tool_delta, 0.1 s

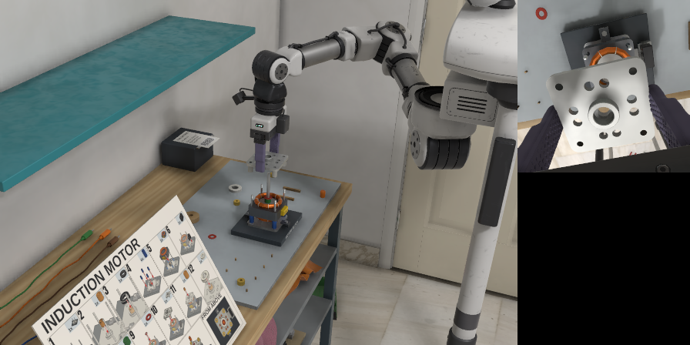R 36 712 1454, -1 100 0, 38 0 93, 78. Base. Camera 1733, 1 46 89, 100 -2 0

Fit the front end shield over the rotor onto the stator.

R499510511500500501489 B500500500
